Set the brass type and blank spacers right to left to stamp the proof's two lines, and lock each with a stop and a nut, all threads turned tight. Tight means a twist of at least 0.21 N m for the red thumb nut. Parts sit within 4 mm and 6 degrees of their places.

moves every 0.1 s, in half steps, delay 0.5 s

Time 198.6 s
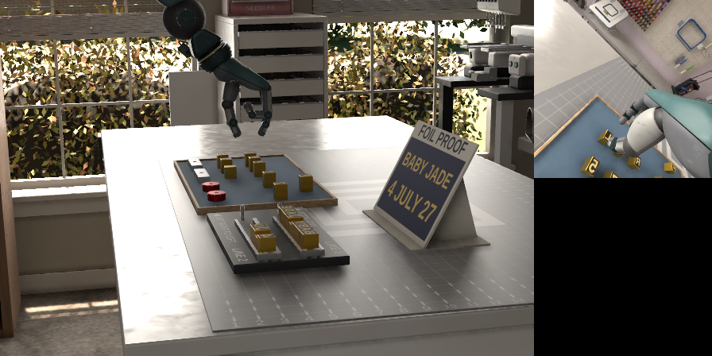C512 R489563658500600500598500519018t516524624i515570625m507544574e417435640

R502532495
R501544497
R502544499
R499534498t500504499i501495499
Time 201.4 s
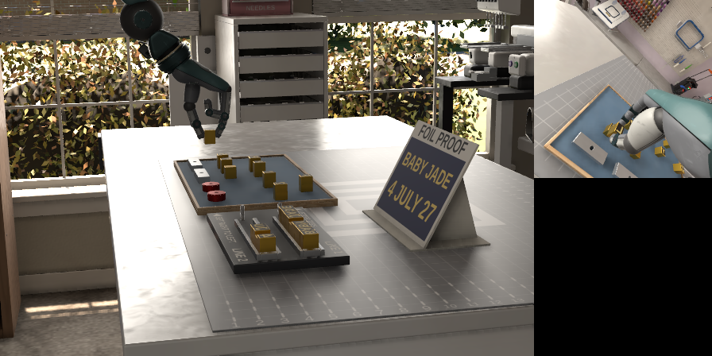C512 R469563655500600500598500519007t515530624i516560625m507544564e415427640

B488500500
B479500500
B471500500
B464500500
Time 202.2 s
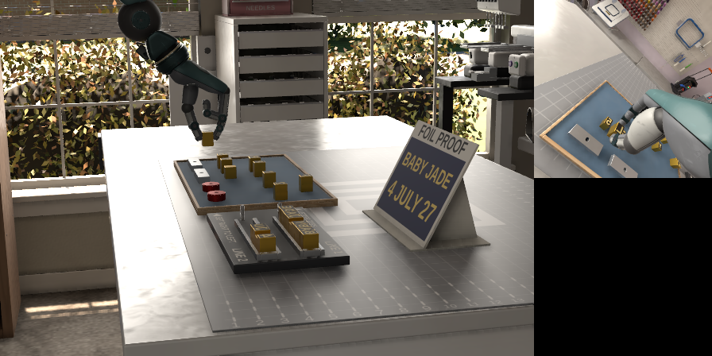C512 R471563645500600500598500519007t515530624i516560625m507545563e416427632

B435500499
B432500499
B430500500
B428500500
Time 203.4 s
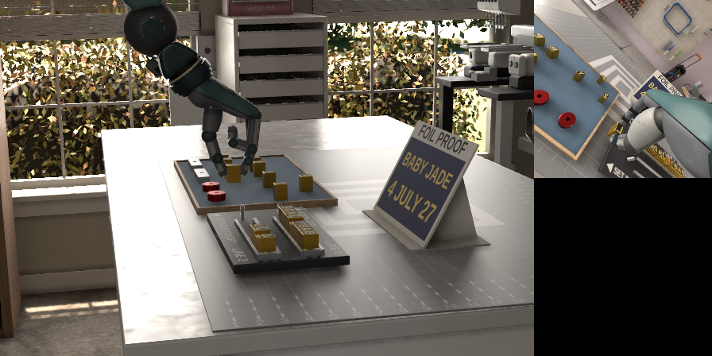C512 R486563568500600500598500519007t515530624i516560625m507545563e431427553

B463500500
B471500500
B480500500
B488500500
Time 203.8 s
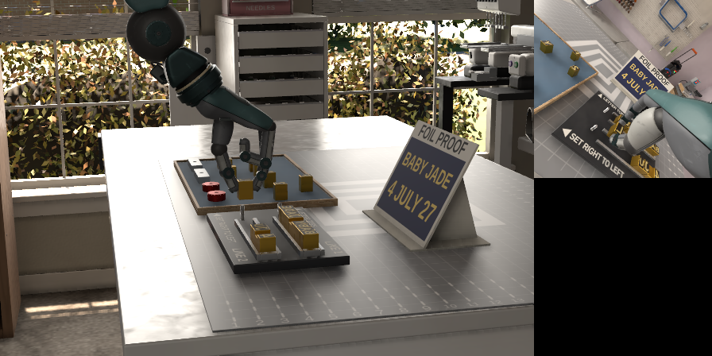C512 R491563543500600500598500519007t515530624i516560625m507545563e436427529

hold
hold
hold
hold
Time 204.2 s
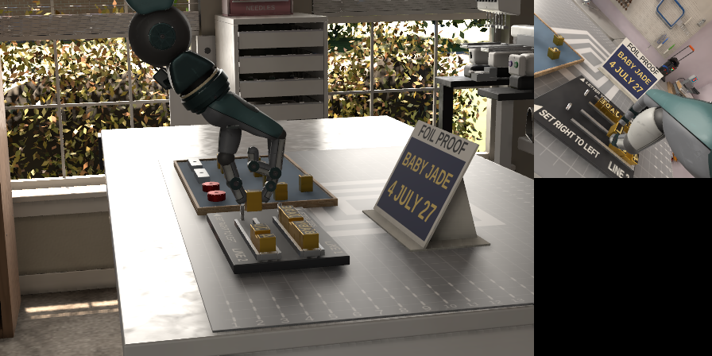C512 R493563530500600500598500519007t515530624i516560625m507545563e438427516

hold
R500508500
R501518504
R501530504
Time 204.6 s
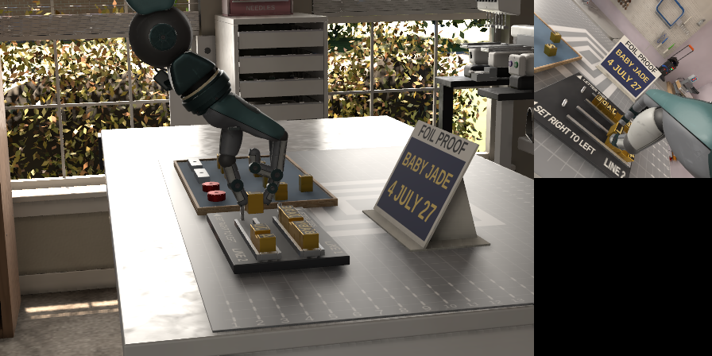C512 R493563530500600500598500519007t515530624i516560625m507545563e439427515

R502536499502502499500
R499532498
R499522498
R499510498
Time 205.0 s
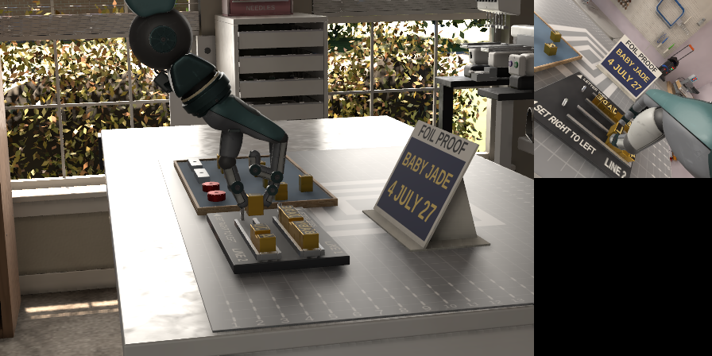C512 R494566530500600500598500519007t515530624i516560625m507545563e439429516

R500506496
R501504497
hold
R500500500
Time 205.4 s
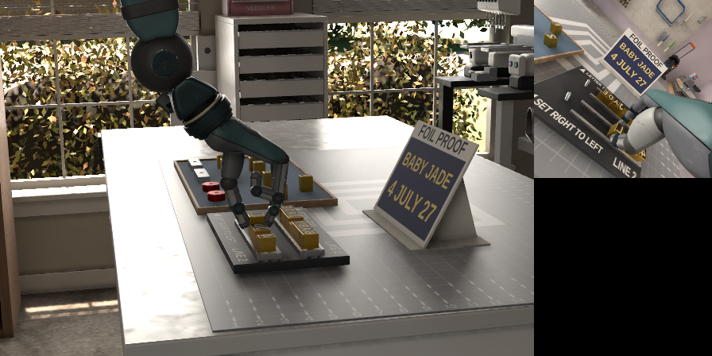C512 R494572530500600501598500518007t515530624i516560625m507545563e441435516

hold
hold
R500500500t501506498i501494498
Rt501500500i500499500
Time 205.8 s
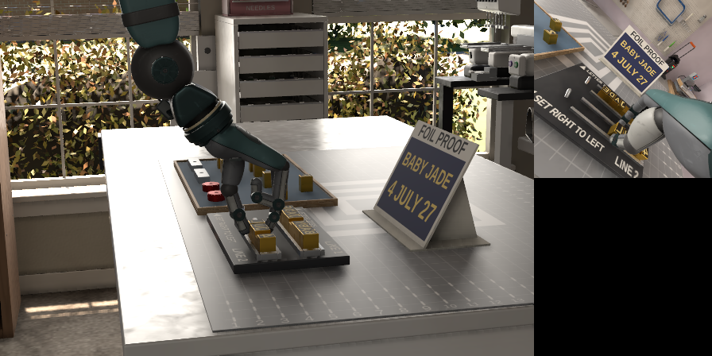C512 R494573530500600501598500518007t515530624i516560625m507545563e441436516

R500500500t500498500i500502500
Rt500496500i500504500
Rt500494500i500508500m500500502
Rt500495500i500508500m500497504
Rt500498500i500505500m500499504
Rm499499507
Rm499500506
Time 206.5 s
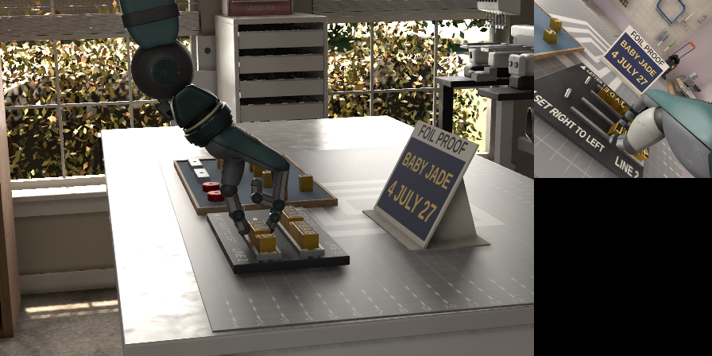C512 R494573529500600501598500518011t516528624i516562625m507545563e441436515

R500498500m500500506
R500490500m500500502
R498478501m500500502
R505466502
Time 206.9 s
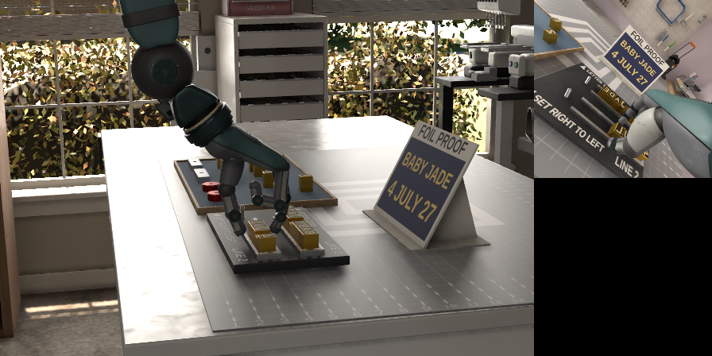C512 R494573529500600501598500518018t515524624i515570625m507544567e441436515

R519456503
R542460507498498501500
R569478511
R579494514
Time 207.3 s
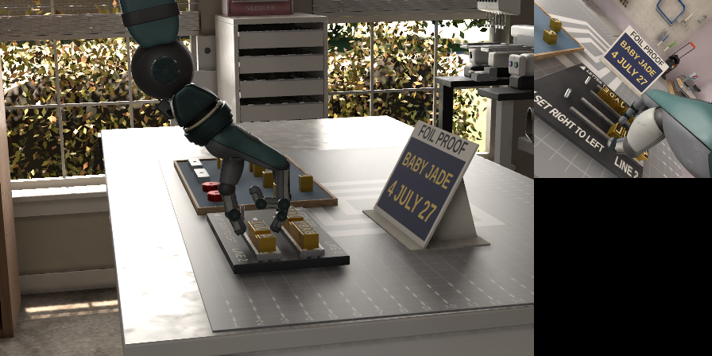C512 R494572529500600501598500518018t515524624i516570625m506543573e440434515

R570498513
R547500509
hold
R503500501
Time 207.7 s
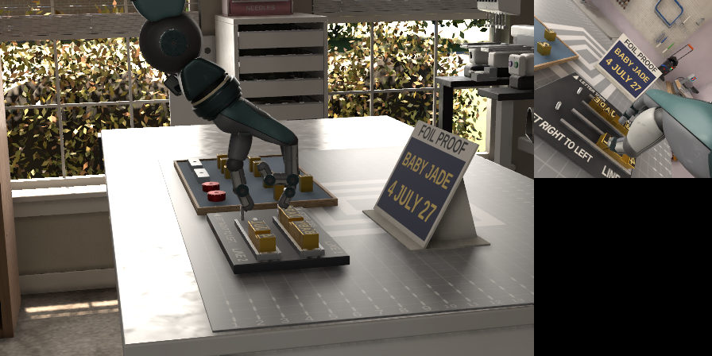C512 R502563531500600500598500519018t515524624i516570625m506543574e440430515

R500498500
hold
B503500500
B510500500
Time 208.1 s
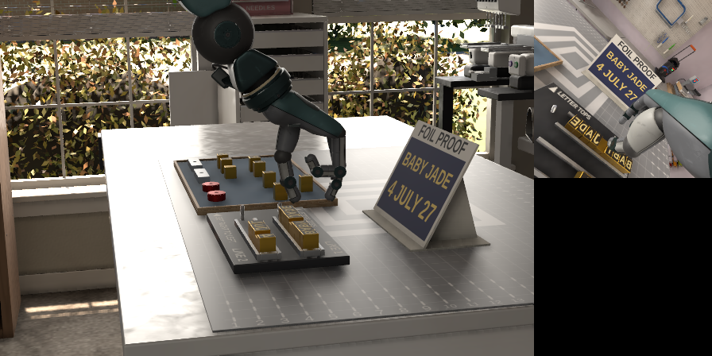C512 R513564533500600500598500519018t515524624i516570625m506543574e441435515

B521500500
B533500500
B543500500
B551500500
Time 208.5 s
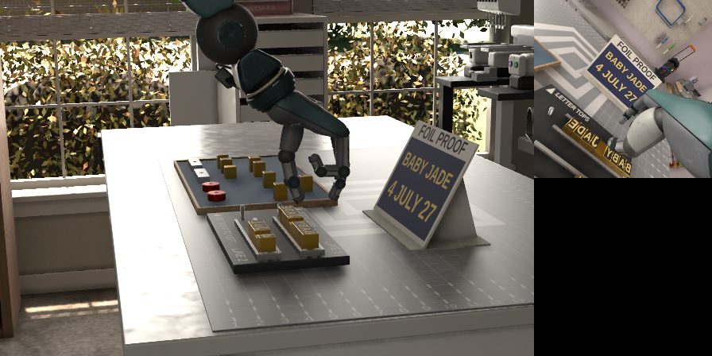C512 R513563534500600500598500519018t515524624i516570625m506543574e441435516

B558500500
B563500500
B566500500
B567500501
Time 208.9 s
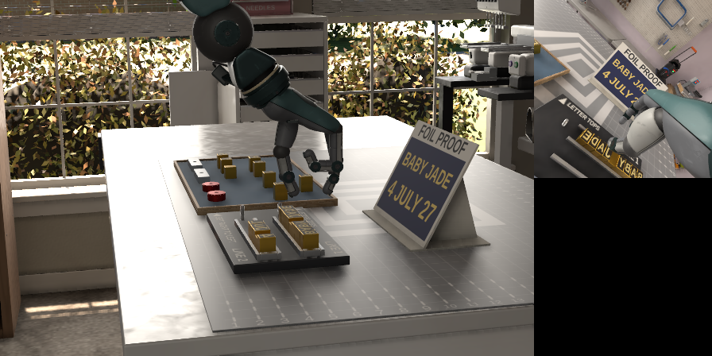C512 R510563546500600500598500519018t515524624i516570625m506543574e438435528

B566500501
B563500500
B558500500
B551500500
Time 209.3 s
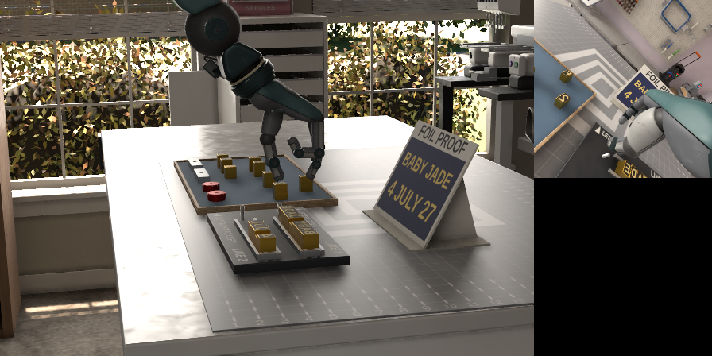C512 R505563572500600500598500519018t515524624i516570625m506543574e433435554

B543500500
B533500500
B522500500
B510500500
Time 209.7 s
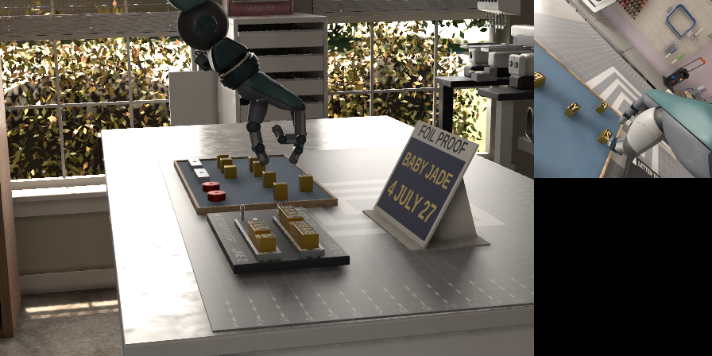C512 R500563599500600500598500519018t515524624i516570625m506543574e428435581

hold
hold
hold
hold
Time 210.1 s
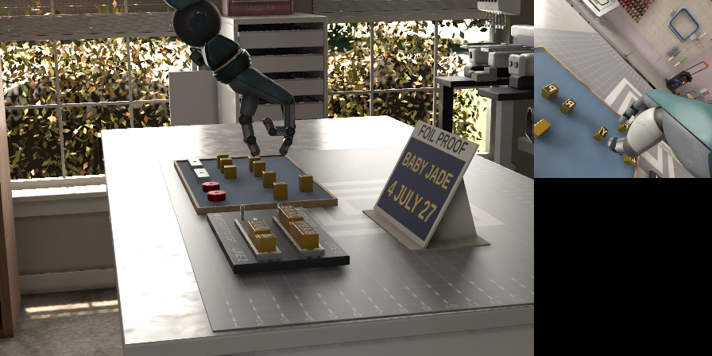C512 R497563614500600500598500519018t515524624i516570625m506543574e425435596

hold
hold
hold
hold
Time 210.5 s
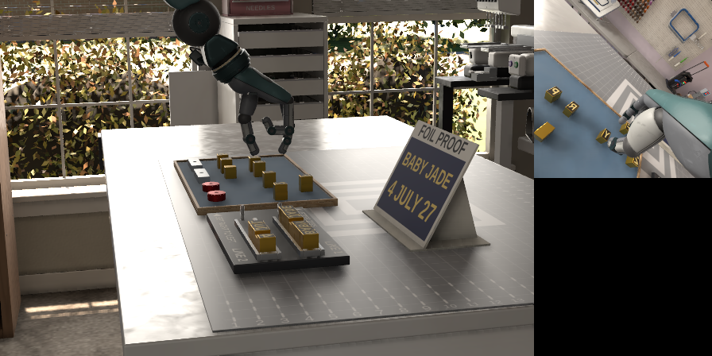C512 R497563614500600500598500519018t515524624i516570625m506543574e425435596

hold
R500516500
R502534499
R500544500
